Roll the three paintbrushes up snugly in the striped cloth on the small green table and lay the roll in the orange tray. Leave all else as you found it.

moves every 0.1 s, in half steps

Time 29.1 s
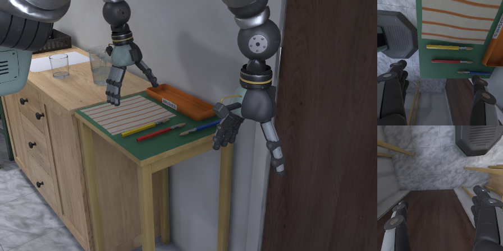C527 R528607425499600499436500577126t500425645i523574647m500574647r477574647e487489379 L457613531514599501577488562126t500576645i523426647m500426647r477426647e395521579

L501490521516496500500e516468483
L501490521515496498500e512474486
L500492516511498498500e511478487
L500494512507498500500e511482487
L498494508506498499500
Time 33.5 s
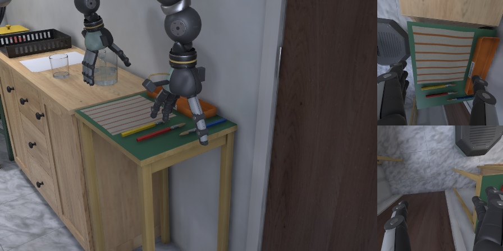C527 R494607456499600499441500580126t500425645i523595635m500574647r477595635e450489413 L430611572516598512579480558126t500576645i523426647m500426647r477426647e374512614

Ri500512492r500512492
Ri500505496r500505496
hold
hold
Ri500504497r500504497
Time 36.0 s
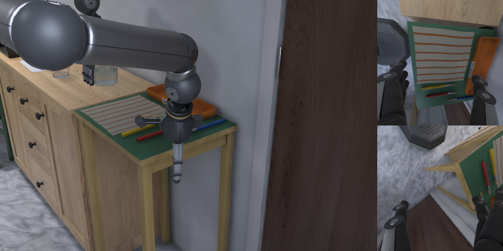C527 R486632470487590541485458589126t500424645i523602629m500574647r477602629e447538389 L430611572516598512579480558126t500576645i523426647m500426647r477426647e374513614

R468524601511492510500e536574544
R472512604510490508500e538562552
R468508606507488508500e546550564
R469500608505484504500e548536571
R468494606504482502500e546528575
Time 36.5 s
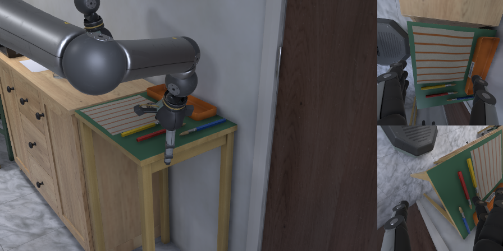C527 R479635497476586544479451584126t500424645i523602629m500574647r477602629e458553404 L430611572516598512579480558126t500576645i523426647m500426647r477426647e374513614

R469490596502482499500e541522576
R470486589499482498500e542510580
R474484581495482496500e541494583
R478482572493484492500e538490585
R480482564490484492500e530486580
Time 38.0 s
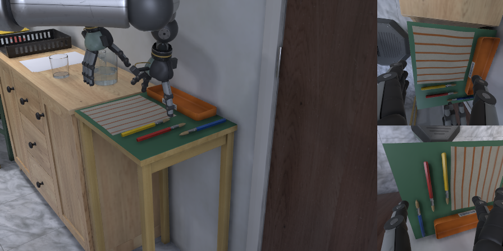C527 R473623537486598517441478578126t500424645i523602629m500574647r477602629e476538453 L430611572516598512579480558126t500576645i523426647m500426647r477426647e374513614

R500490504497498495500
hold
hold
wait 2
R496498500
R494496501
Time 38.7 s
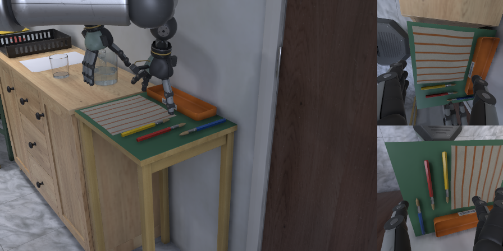C527 R473622537488598515440480578126t500424645i523602629m500574647r477602629e476537455 L430611572516598512579480558126t500576645i523426647m500426647r477426647e374513614

hold
hold
hold
R497500499t500503500m500497500e501494506 L497502499t500496500i500504500m500504500r500504500
R497502499t500507500m500493500e501490506 L497506499t500493500i500507500m500507500r500507500
R497506499t500510500m500491500e503492505 L497512499t500490500i500509500m500509500r500509500
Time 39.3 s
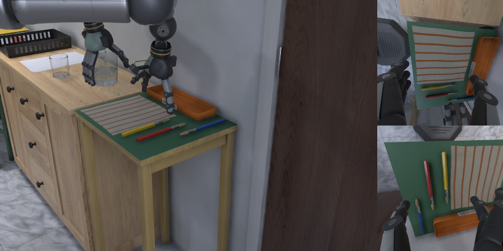C527 R473623537488598516440480578121t500429645i523602629m500568647r477602629e476536455 L430612572516598512579480558121t500570645i523432647m500432647r477432647e374513614

R497510499t500511500m500490500e501498506 L497516499t500490500i500510500m500510500r500510500
R498510501t500509500m500490500e500498507 L497520499t500491500i500510500m500510500r500510500
R497512499t500508499m500489499 L496524500t500492500i500511500m500511500r500511500
R497514499t500506499m500489499 L496526500t500494500i500511500m500511500r500511500
R497516499t500506500m500489500 L496526500t500494500i500511500m500511500r500511500
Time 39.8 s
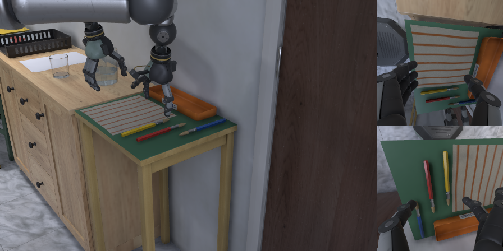C527 R473627537488598515440480578092t500442645i523602629m500552646r477602629e476536456 L430619572516598512579480558093t500559646i523448647m500448647r477448647e375517614

R498516501t500507500m500490499 L495526499t500493500i500511500m500511500r500511500
R497514499t500508500m500489494 L497524499t500492499i500511500m500511500r500511500
R497514499t500508500m500489490 L497526499t500491499i500511500m500511500r500511500
R499514498t500509499m500489487 L497526499t500491500i500512500m500512500r500512500
R497514499t500509496m500490490 L497526499t500490500i500510500m500510500r500510500
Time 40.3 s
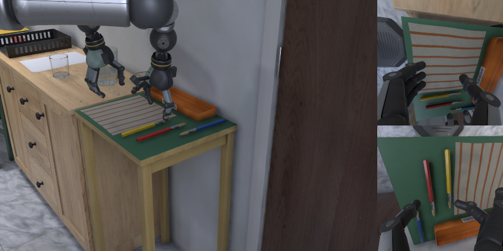C527 R473631537488598515440480577067t500451645i523602629m500535637r477602629e476538456 L430626572516598512579480558068t500549645i523463647m500463647r477463647e377522614

R497514499t500509493m500490494 L495526499t500490500i500505500m500505500r500505500
R497516499t500509490m500490498 L495526499t500490500i500503500m500503500r500503500
R497514499t500509487m500494499 L497524499t500490500
R497514499t500509490m500494500 L497522499t500497499i500503499m500503499r500503499
R498514501t500509494m500496500 L497518499t500488497i500508498m500508498r500508498
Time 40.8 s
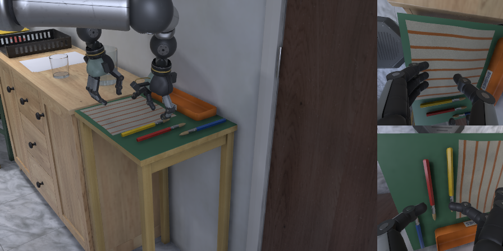C527 R473636537488598515440480578037t500467630i523602629m500522631r477602629e476541457 L429633572516598512579480558049t500536645i523470646m500470646r477470646e378527614

R498512501t500507498 L497512499t500498500i500501500m500501500r500501500
R497510499t500506500 L497508499t500497500i500500501m500500501r500500501
R497506499t500506501 Lt500500501i500497501m500497501r500497501
R497504499t500503500m500498499 Li500498500m500498500r500498500
Rt500506498i500497503m500491496r500497503
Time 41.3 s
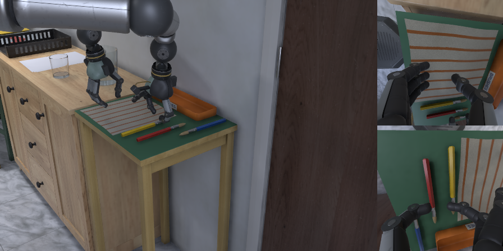C527 R473639537488598515440480577026t500475629i523602629m500519630r477602629e476542457 L429635572516598512579480558044t500532645i523470647m500470647r477470647e378528613

Rt500502500i500501500m500500499r500501500
Rt500502499i500500501m500499499r500500501
Rt500501501i500501499m500505502r500501499
R498498501 L497500499
R500504500i500501499r500501499 L497508499
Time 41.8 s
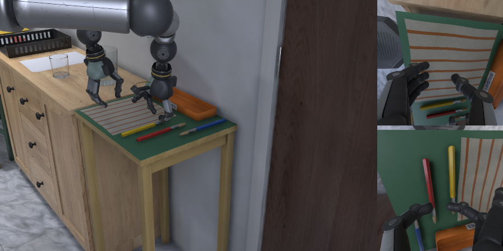C527 R473639538488598516440480577024t500478629i523602629m500520630r477602629e476542457 L429635572516598512579480558045t500532645i523470647m500470647r477470647e378528614

R501514497 L496520500500498500500
R503526493 L496534500500496500500
R505536492 L496544500500494500500e510528494
R505538492 L496540500e510524494
R503536493 L497532499499498498500
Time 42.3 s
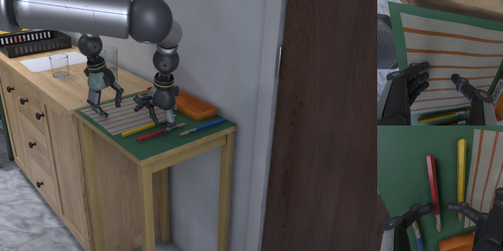C527 R474648536488598515440480577024t500478629i523603629m500520631r477603629e476546458 L429646572515598512577480561045t500532645i523470647m500470647r477470647e380534612

R500528496 L497520499
R500516500502500499500 L497508499
R500512500
R500508500 Li500498501
R498502501 L498506501m500498501r500498501
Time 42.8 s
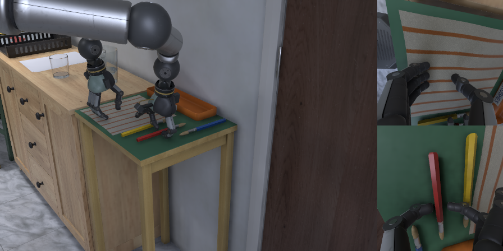C527 R475652535488598516440480577024t500479629i523603629m500520631r477603629e475549458 L429647572515598512577481561043t500532645i523471646m500471646r477471646e380536612

hold
Li500497501
Lm500497501
Lr500497501
L495506499i500496502
Rt500502500m500498500 L490506495m500497501
R497502499t500505500m500495500 L484506489m500496501
L479504485i500494501
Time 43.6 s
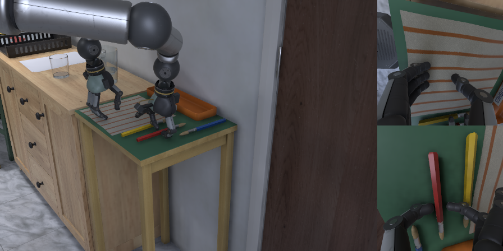C527 R475652535488598516440480577021t500480628i523603629m500518631r477603629e475549458 L428647571516598512577480561043t500532645i523472646m500471646r477471646e380536612

Rm500495500 L476504484r500496501
Rt500503501m500495500 L477504486i500493501m500496501
Rt500503500m500496500 L481504488m500496501
Rt500503500m500497500 L486504492i500494501m500496501
Rt500504500 L490504495
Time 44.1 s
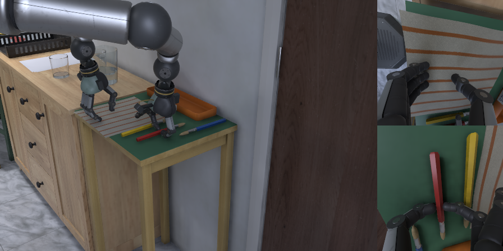C527 R475652535488598516440480577010t500484629i523603629m500512631r477603629e475549458 L424646568516598512577480561044t500532645i523470646m500470647r477470647e380536612

Rt500502498i500498502m500495497r500498502 Li500494501m500496501
Rt500501499i500496503r500496503
Rt500502499i500495504m500493497r500495504
Ri500496503m500495498r500496503
Ri500497502r500497502 Lr500497500
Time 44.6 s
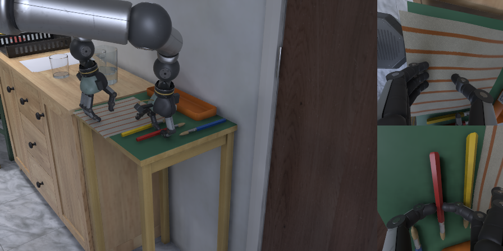C527 R475652536488598516440480577008t500485628i523598633m500511630r477598633e475549458 L423646567516598512577480561045t500532645i523469646m500470647r477469647e380536612

Ri500497502r500497502
R498496501i500498502r500498502 L495498499
R498492501i500499501r500499501 L492488502t500498500i500499501m500500501r500501500
R497480499i500498502m500494498r500498502 L485474514501500497500t500496500i500505500m500505500r500505500
R496466500500498500500t500504498i500497502r500497502 L473464526499500494500t500496500i500506499
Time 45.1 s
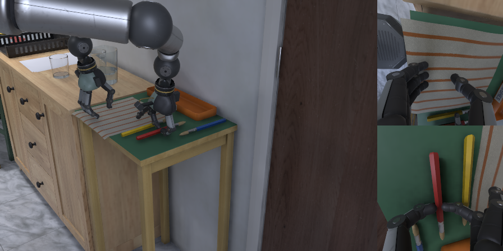C527 R475649535488598516440480577007t500485629i523595635m500510630r477595635e475548457 L421643569517598512577479561042t500530645i523469647m500470648r477470647e378534614

R489458505500492500500i500496503m500493497r500496503e503474510 L456462543497498490500i500506499m500505499r500505500
R480456510500484500500t500505498i500495503m500492496r500495503 L440464562495498489500t500493498i500504499m500505498r500504499
R466464518500474500500t500506497i500494504m500491495r500494504 L429468576496500486500t500499500i500501500m500501499r500502500e370476572
R456474524499464498500i500493504r500493504 L424472579496500486500i500501500e350484565
R445486529499452498500t500504498i500493504m500493496r500493504 L430474573494500487500e342494552
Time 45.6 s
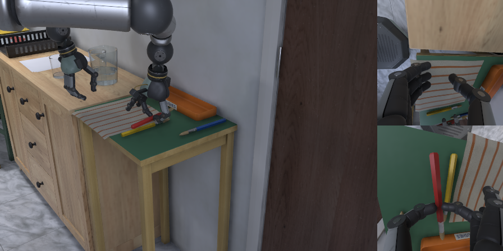C527 R467640540485598513423480560007t500485629i523587641m500510631r477587641e476542461 L405634588528596508574474562035t500527645i523473646m500474646r477474647e349528631

R438496533500444500500i500494503m500495497r500494503 L438478563495500489500
R436500534500442500500t500503499m500496498 L455484546498500492500
R436500534500442500500t500502499i500501500r500501500 L473490528499498494500
R438500533500444500500i500504498r500504498 L488496512
R436502534500442500500i500506497m500497498r500506497 L497498502
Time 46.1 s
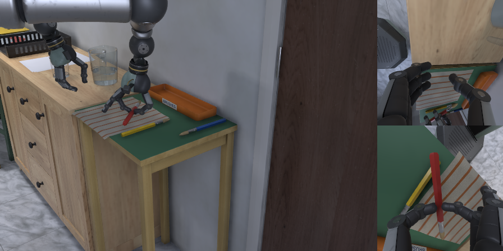C527 R450640550480598502403480511007t500485629i523585642m500510631r477585642e473541479 L396631597534594506571471564035t500527645i523474646m500474646r477474647e322529637

R438502533500444500500i500506496r500506496
R435500532500444500500i500506496m500497499r500506496e468484578
R434498533500442500500i500505497r500505497e462484579
R435498532500444500500
R444500527500452500500
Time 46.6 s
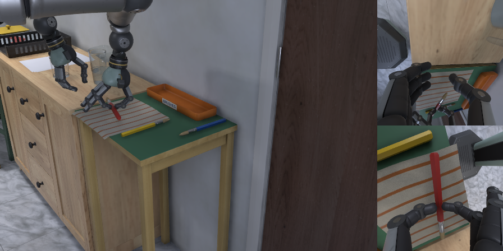C527 R433641560481598492411480459007t500485629i523593637m500510631r477593637e464538500 L396631597534594506571471564035t500527645i523474646m500474646r477474647e322529637

R455500523500460500500t500501499i500501499r500501499
R465500516502470499500i500502498m500498499r500502498
R479500508502480499500t500501500
R489498502i500503498r500503498
hold
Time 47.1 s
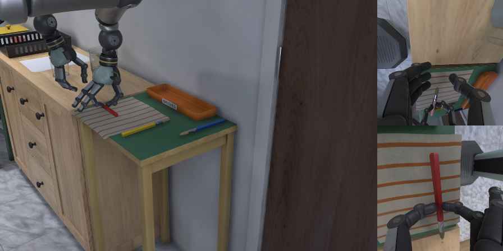C527 R426641563484598488421480442008t500485629i523596634m500510631r477596634e458537508 L396631597534594506571471564035t500527645i523474646m500474646r477474647e322529636

hold
R501498497500500500500i500501499r500501499
hold
R499498498
R501498497i500501499r500501499
Ri500502499r500502499 L500498496
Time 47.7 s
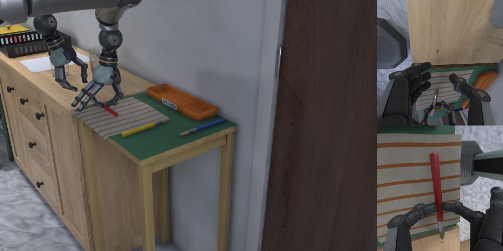C527 R427641563484598488421480442008t500485629i523598633m500510631r477598633e458536509 L396631597534594506571471564035t500527645i523474646m500474646r477474647e322529636

hold
Ri500501499r500501499
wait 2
R501504497i500501499r500501499
R502512496 L501498497
R501520495500498500500
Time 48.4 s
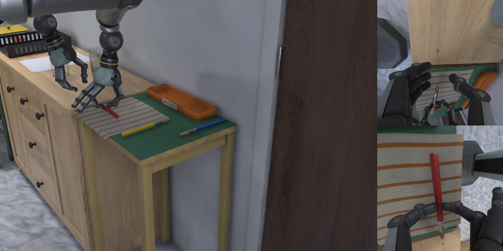C527 R427642563484598488421480442008t500485629i523599632m500510631r477599632e458537508 L396631597534594506571471564035t500527645i523474646m500474646r477474647e322529636

R501526495
R501530495
R501530495
R501520497
R501512497t500501499m500499499
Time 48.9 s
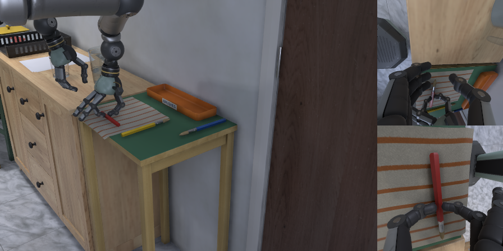C527 R427650563484598488422480441008t500485629i523600632m500510631r477600632e457542509 L397631597534594506571471564035t500527645i523474646m500474646r477474647e322529636

R501506497t500501500m500499500
Rt500499500m500501500
hold
Rt500498500m500501500
Rt500498500m500502500
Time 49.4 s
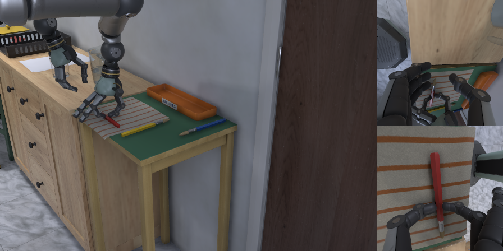C527 R427651562484598488422480441010t500484629i523600632m500511631r477600632e457542509 L397631597534594506571471564035t500527645i523474646m500474646r477474647e322529636

Rt500496500m500504500
Ri500501499m500506500r500501499
Rt500498500i500502498r500502498
Ri500502498m500502499r500502498
Ri500502498r500502498
Rt500501500
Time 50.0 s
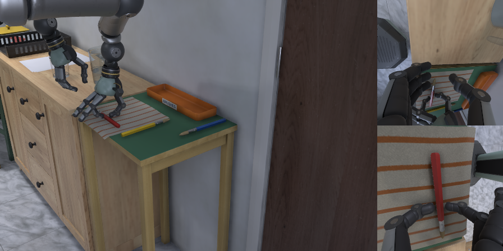C527 R427651562484598488422480441018t500481629i523602629m500516630r477602629e457542509 L397631597534594506571471564035t500527645i523474646m500474646r477474647e322529636

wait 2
R499496498
R499490498
R501480497
R505468497500496500500
R511460495500492500500t500498500m500502500
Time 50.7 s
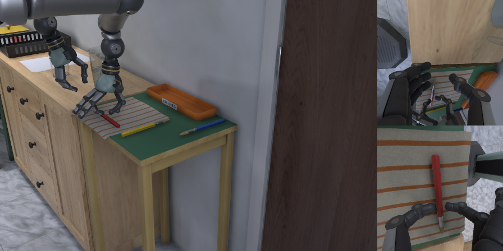C527 R428648563484598488422480441017t500482629i523602629m500516630r477602629e457540509 L397631597534594506571471564035t500527645i523474646m500474646r477474647e322529636

R530458491500484500500t500497500m500504500
R550462486503474501500m500503500
R571474482503462501500e507462489
R587484478502452499500e503460493
R597490474503446498500
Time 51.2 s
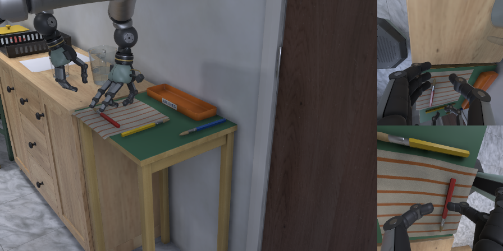C527 R444639559488598485443481420023t500479629i523602629m500520631r477602629e460530506 L397631597534594506571471564035t500527645i523474646m500474646r477474647e322529636

R603494473503442498500
R603496473502442499500
R601496474503442501500e511498484
R603496470503442498500e515508479
R603496470503442498500e515510479
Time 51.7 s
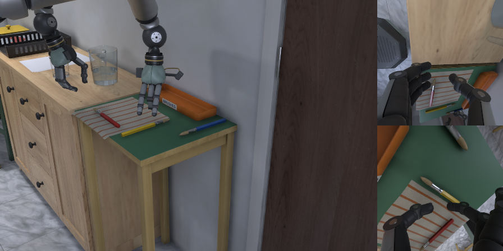C527 R472638551497599484493484402023t500479629i523602629m500520631r477602629e463526500 L397631597534594506571471564035t500527645i523474646m500474646r477474647e322529636

R602496471503440498500e514512480
R602496471503442498500e514514480
R597496474503446498500e514520480
R592498474502448499500e511524487
R571504478502458499500e508524490
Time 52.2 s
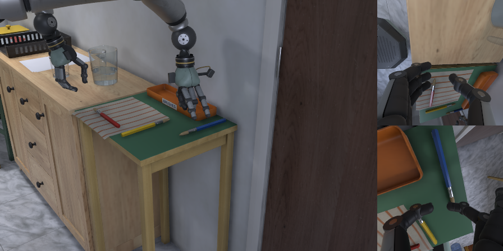C527 R500637544505599487544486411023t500479629i523602629m500520631r477602629e467530494 L397631597533594506571471564035t500527645i523474646m500474646r477474647e322529637

R552506485502468499500e505524497
R530506491502480499500
R513506494
hold
R498500497500498500500
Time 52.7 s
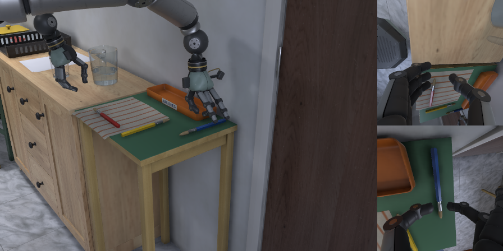C527 R508639542507599489557487419023t500479629i523602629m500520631r477602629e467533493 L397631597534594506571471564035t500527645i523474646m500474646r477474647e322529636

hold
hold
R501506497499500498500
R501514497498500497500
R501528497495500496500
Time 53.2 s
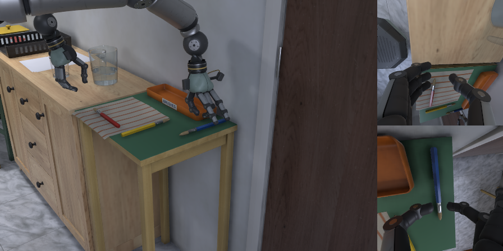C527 R508641542508599488558486420023t500479629i523602629m500520631r477602629e467534494 L397631597534594506571471564035t500527645i523474646m500474646r477474647e322529636

R501538497494502494500e484550524
R500540496495500496500e486550523
R500536493496500498500
R500524496498500497500
R499514498499500498500t500503500m500498500
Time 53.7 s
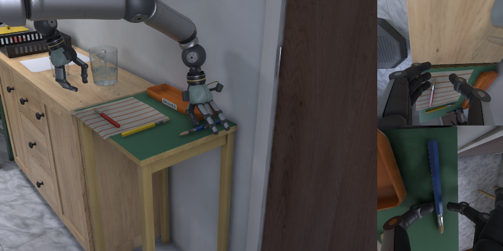C527 R509650542511598484557480421023t500479629i523602629m500520631r477602629e464543499 L397631597533594506571471564035t500527645i523474646m500474646r477474647e322529636

R498508497t500507500m500495500
R498504497t500506500
Rm500495500
Rt500503500m500495500
hold
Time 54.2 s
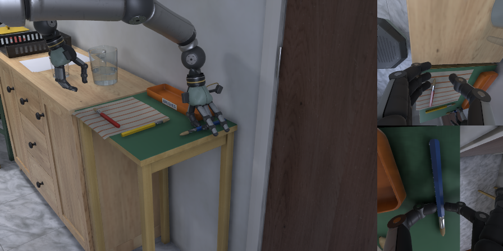C527 R509652542511598484557480421011t500485629i523602629m500514631r477602629e463544499 L397631597534594506571471564035t500527645i523474646m500474646r477474647e322529636

Rt500500499m500497499
Rt500501498i500499501m500496497r500499501
Rt500502498i500498502m500495497r500498502
hold
Ri500497503m500496499r500497503
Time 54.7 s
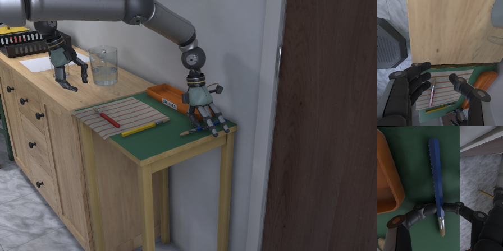C527 R509652542511598484557480421009t500485628i523601631m500512630r477601631e463544499 L397631597534594506571471564035t500527645i523474646m500474646r477474647e322529636

Ri500497503r500497503
Ri500496503r500496503
Ri500496503r500496503
Rt500503499
R498500497m500496498
Ri500499501r500499501
R498498497
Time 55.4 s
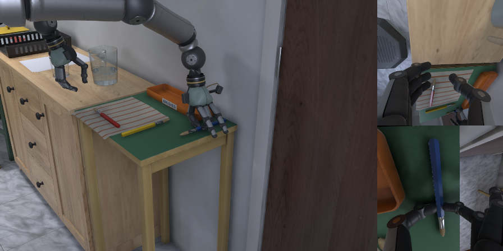C527 R509652542511598484557480421008t500485628i523596635m500511630r477596635e463544500 L397631597534594506571471564035t500527645i523474646m500474646r477474647e322529636

R498494497i500499501r500499501
R498486497m500495498
R498472497t500503499i500498501m500494497r500498501
R493462500500504500500t500504499i500497502m500493497r500497502
R480456503500510500500i500496503m500492496r500496503
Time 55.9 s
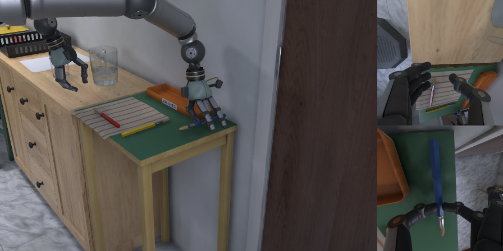C527 R508646542511598483555480419007t500486628i523593637m500511630r477593637e465541498 L397631597534594506571471564035t500527645i523474646m500474646r477474647e322529636

R461460509498522501500t500505498i500496503r500496503
R439470516496534500500t500506497i500495503m500490495r500495503
R420482526496542500500t500507497i500496503m500490494r500496503
R406492529496552500500t500506497i500495503r500495503e475502539
R401498530495556503500t500505497i500495503m500491495r500495503e467496546
